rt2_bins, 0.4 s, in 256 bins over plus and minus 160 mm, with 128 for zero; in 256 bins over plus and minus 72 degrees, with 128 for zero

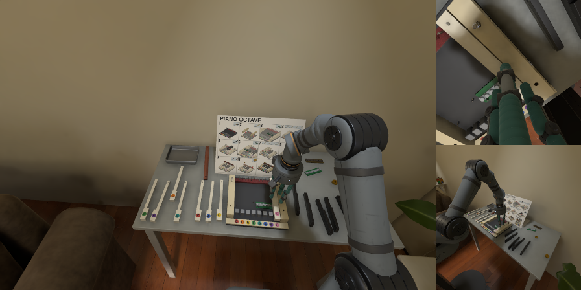R 526 -38 79, 0 1 -100, -1 -100 -1, 34. Base. Camera 24 175 800, 74 6 -67, 8 -100 0

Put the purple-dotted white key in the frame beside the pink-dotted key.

0 124 188 137 128 128 127 186 128 128 128
